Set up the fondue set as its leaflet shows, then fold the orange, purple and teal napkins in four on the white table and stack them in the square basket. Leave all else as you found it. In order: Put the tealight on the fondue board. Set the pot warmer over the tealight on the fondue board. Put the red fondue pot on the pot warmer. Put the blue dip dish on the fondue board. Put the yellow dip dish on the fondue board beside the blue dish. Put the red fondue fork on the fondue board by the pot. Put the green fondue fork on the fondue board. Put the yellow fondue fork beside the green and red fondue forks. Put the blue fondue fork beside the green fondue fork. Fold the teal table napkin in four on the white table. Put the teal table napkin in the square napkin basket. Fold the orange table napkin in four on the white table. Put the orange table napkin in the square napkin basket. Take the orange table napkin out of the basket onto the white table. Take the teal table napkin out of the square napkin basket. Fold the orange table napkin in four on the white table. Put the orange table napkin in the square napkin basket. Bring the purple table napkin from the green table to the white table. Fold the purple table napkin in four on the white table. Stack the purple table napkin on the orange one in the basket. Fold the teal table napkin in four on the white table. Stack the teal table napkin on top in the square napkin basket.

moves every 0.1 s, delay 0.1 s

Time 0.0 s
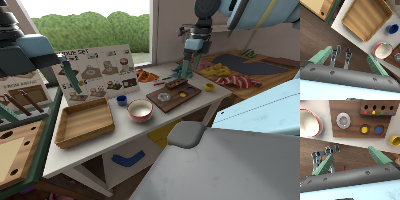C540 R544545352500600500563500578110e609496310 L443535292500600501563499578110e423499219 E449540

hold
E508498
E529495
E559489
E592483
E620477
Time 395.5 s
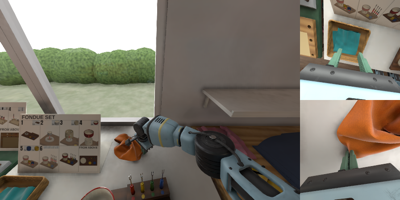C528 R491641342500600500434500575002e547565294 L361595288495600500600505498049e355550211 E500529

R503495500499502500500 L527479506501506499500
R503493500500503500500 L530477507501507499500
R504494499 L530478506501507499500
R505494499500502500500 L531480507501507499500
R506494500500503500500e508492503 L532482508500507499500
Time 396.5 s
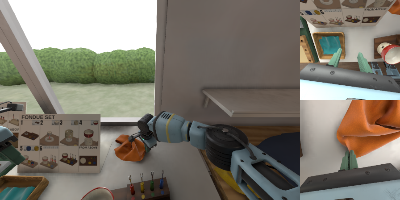C528 R496635342500600500440500580002e555561296 L393576295499600504597502475049e356542229 E500529

R512497499500505500500 L536496511501511500500
R514499498500505500500 L536497511501512500500
R516496500500506500500 L536497512501512500500
R518497499500506500500 L536498512501512500500
R520498498501506500500 L536498512501512500500
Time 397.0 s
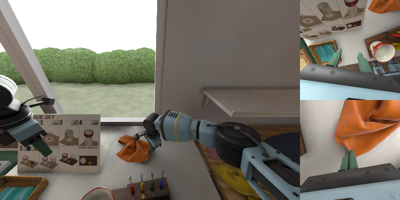C528 R504633341500600501448500586002e563559296 L414573302500600506589503454049e361534243 E500529

R521498498501506500500 L536498512502512501500e516486527
R522498498500506500500 L536498512502511501500
R523498498500506500500 L535498513501511500500
R524500498500506500500 L535500513501512500500
R524499499501506500500e524495497 L535500514501513501500
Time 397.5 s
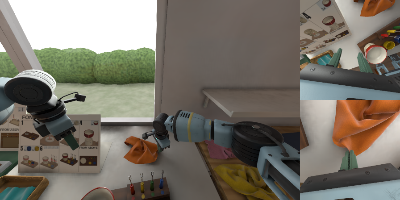C528 R516633341500600502458498591002e575558296 L433572309500600509577506436049e370529259 E500529

R524500498501506500500e523494497 L534501515502514501500e523492527
R525501498501506500500 L533506515502516501500e524494524
R525500499501506500500 L532510515502517502500e523498523
R525501499500506500500 L530517516502516502500e522503522
R525503498500506500500 L528521516502516501500e521506520
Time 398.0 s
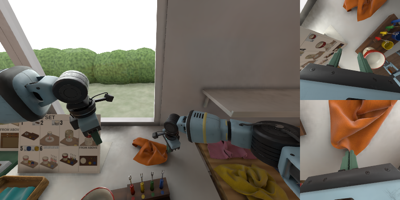C528 R529633340500600504468496595002e587555294 L451575317499599512555510417049e383525273 E500529

R525501499501505501500 L526522516502516501500
R524503499500505500500 L523523514502514502500
R519502500500504500500 L519518511502511501500
R512501499500502500500 L512512507501507500500
R505500499 L505506503501504500500
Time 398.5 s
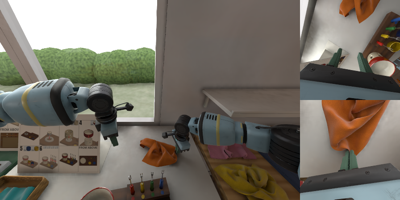C528 R541634339500600505477496597002e597555290 L464586324500599515533514407049e394529282 E500529

R501500500500501500500
L500500500500500500500
hold
hold
hold
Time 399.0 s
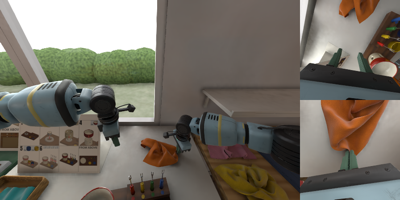C528 R542634339500600505478496597002e598555289 L464587325500599515531514406049e395530283 E500529

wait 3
L507505501499504500500
L515511503499508501500
L522517504498511501500
L526520504497514502500
L527523503497516502500e526510514
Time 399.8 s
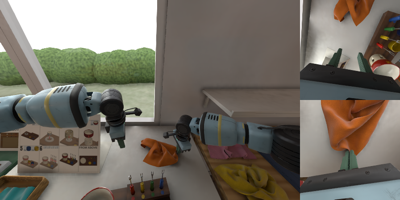C528 R542634339500600505478496597002e598555289 L470591326501599513522513403049e400532286 E500529

L525524503498516501500e524511512
L523526503498516501500e521514510
L522527502497516501500e524514510
L521527502497516501500
L519528501497516501500
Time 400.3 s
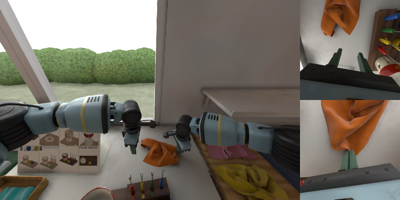C528 R542633339500600505478495597002e598555289 L484606328500600507488507401049e413539293 E500529

L516530500498515501500
L515531500498514500500
L514532500497514500500
L512531500497513500500
L508525499498510500500e512512501
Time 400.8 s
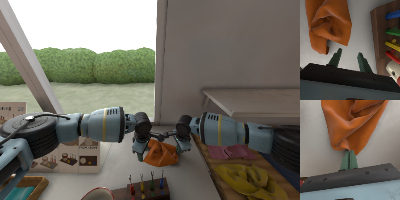C528 R542633339500600505478496597002e598555289 L493622328500600501462501408049e424549296 E500529

L504516499500506500500
L502508500500503500500
hold
hold
hold
hold
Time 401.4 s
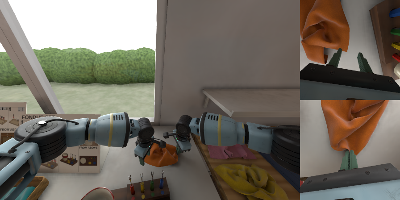C528 R542634339500600505478496597002e598555290 L495629328500600500454500411049e428554296 E500529

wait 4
L500504501
L500508502
L500513503
L500515503
L500516503
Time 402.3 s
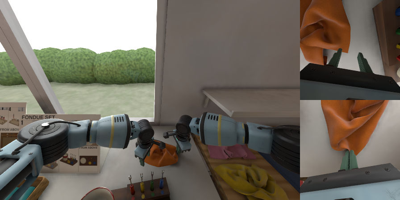C528 R542634339500600505478496597002e598555290 L494633329500600500454500411049e428556296 E500529

L500515503
L500512502
L500508502
L500504501
hold
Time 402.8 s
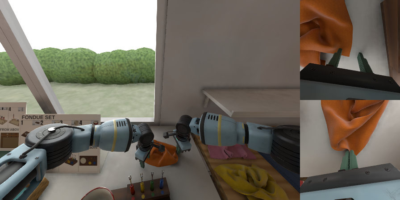C528 R542634339500600505478496597002e598555290 L494639330500600500454500411049e430560296 E500529

hold
L500501500
L500503500
hold
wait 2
L500500500500500500492
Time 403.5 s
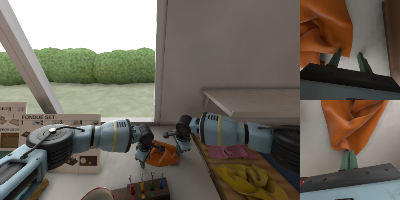C528 R542634339500600505478496597002e598555290 L494640330500600500454500411049e430561296 E500529

hold
hold
hold
L500500500500500500490
hold
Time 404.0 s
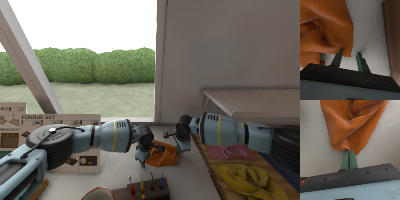C528 R542634339500600505478496597002e598555290 L494640330500600500454500411034e430561296 E500529

L500500500500500500491
hold
L500500500500500500491
hold
L500500500500500500494
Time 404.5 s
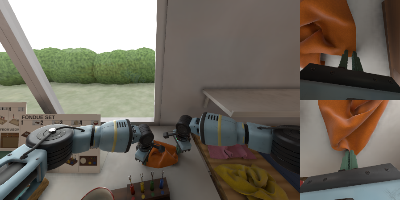C528 R542634339500600505478496597002e598555290 L494640330500600500454500411013e430561296 E500529

L500500500500500500494
L500500500500500500495
hold
hold
hold
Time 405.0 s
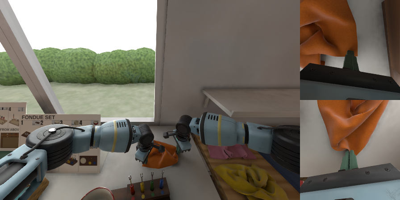C528 R542634339500600505478496597002e598555290 L494640330500600500454500411000e430561296 E500529

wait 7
L500495500
L500491500500500500516
L500490500
L500494500500500500534
L500497500
L500498500
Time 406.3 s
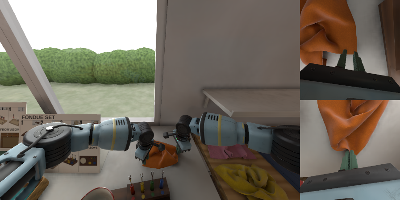C528 R542634340500600505478496597002e598555290 L494636330500600500454500411028e429559296 E500529

hold
hold
hold
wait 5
L501501500500493500500
L502502501500486500500e503498501
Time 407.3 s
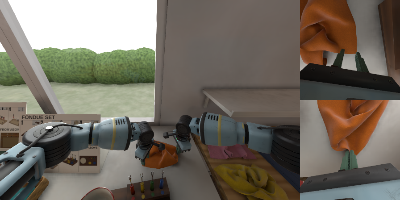C528 R542634339500600505478496597002e598555290 L494636330500600500455500410034e429559296 E500529

L502503501500483500500
L502504501500483500500
L501507500500489500500
L500510500500495500500
L500507500
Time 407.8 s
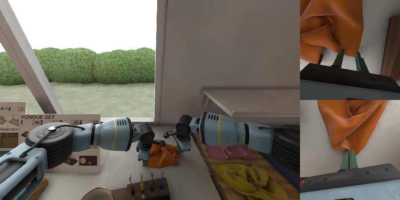C528 R542633339500600505478495597002e598555289 L495638330500600500480500402034e431559296 E500529

L500503500
hold
hold
L500500500500500500492
hold
hold
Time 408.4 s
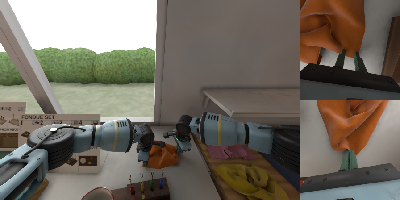C528 R542633339500600505478496597002e598555289 L495639330500600500480500402026e431560296 E500529

hold
L500500500500500500493
hold
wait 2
L500500500500500500493
hold
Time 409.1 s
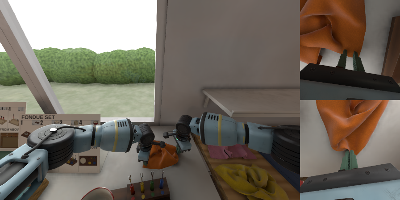C528 R542633339500600505478496597002e598555289 L495639330500600500480500402019e431560296 E500529

hold
hold
L500500500500500500494
L500500500500500500494
hold
L500500500500500500495
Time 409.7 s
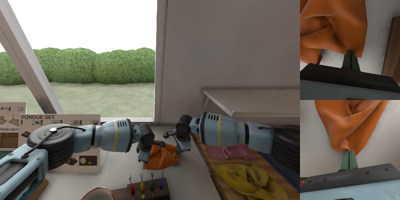C528 R542633339500600505478496597002e598555289 L495639330500600500480500402002e431560296 E500529

hold
hold
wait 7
L500494500500500500510
L500488500500499500525
L500489497501497500500
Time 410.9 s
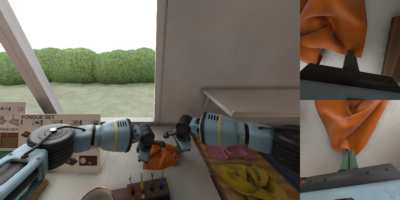C528 R542633339500600505478496597002e598555289 L495639330500600500480500402000e431560296 E500529

L499493492502494500527
L499496488502494500500
L499498487501495500500
L499500491501497500500
hold
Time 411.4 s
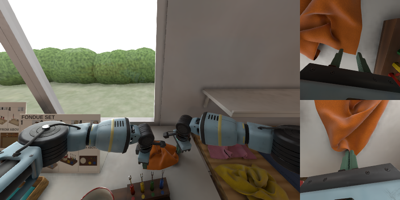C528 R542633339500600505478496597002e598555289 L495635326500600503489503401042e427557296 E500529

hold
hold
hold
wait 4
L501504498
L501509497
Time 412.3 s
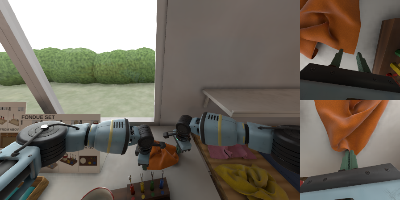C528 R542633339500600505478496597002e598555289 L495635325500600503490503401042e427557296 E500529

L501512498e503503500
L500510500
L500506500
hold
hold
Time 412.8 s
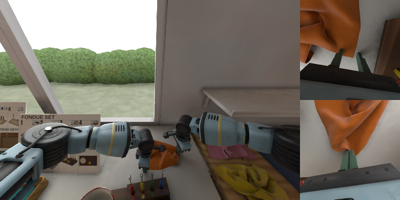C528 R542633339500600505478496597002e598555289 L495640324500600503489503401042e428559296 E500529

hold
L500500500500500500493
hold
L500500500500500500493
hold
hold
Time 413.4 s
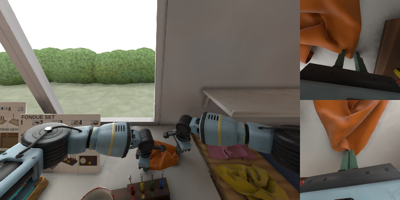C528 R542633339500600505478496597002e598555289 L495640324500600503489503401028e428559296 E500529

hold
L500500500500500500493
hold
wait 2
L500500500499500500491
hold
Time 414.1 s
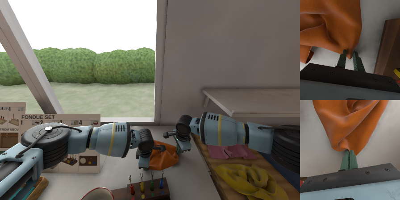C528 R542633339500600505478496597002e598555289 L495640324500600503489503401021e428559296 E500529

hold
hold
L500500500501500500494
L500500500501500500494
L499500500500500500495
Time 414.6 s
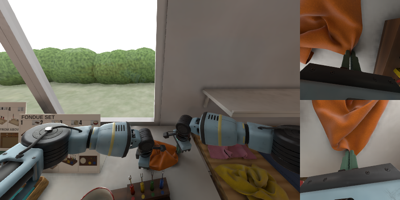C528 R542633339500600505478496597002e598555289 L495639324500600503489503401002e428559296 E500529

hold
hold
hold
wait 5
R502495499501501500500 L498493503500499499500
R503489498501503499500 L495484506501498499500
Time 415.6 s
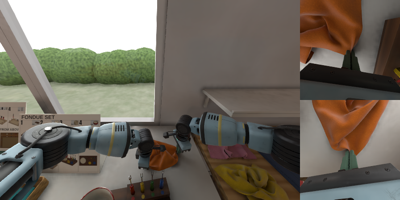C528 R542633339500600505478495597002e598555289 L495639324500600503490503401002e428559295 E500529

R505484498501505499500 L493475508501498499500
R505481498501506499500 L492471509501498499500
R505478500502506499500 L491469511501498499500
R505478501502506499500 L492469512501498499500e491481499
R505477502502505499500 L493470515502498498500
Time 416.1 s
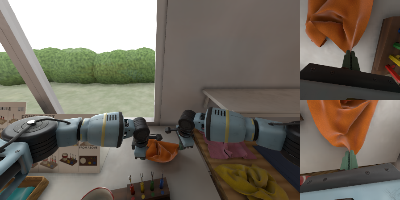C528 R544625339502600507486493599002e602551288 L491627328502600505493505400002e422553295 E500529

R504475504502504499500 L495469516503498498500
R504475506503503499500e502484499 L494471516504498498500
R503474508503503499500 L494470518504498498500
R503473509503503499500 L495471518503499498500
R502473510503503499500 L495471519504499498500
